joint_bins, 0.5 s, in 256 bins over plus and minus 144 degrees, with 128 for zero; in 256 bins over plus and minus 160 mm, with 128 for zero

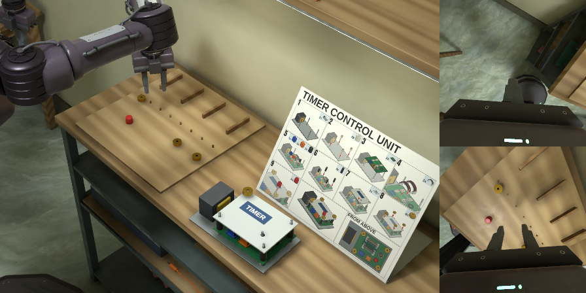R joints 93 32 -110 75 -72 7 94, 565 -207 118, 0 0 -100, 64 -77 0, 38. L joints 98 38 -115 80 -71 9 132, 554 250 135, 0 0 -100, 0 -100 0, 0. Torso joints 761. Base. Camera -771 -1091 1307, 67 34 -66, 45 -89 0

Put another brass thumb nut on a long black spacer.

126 110 121 109 132 136 106 89 129 128 128 128 127 128 128 0 124 128 128 128
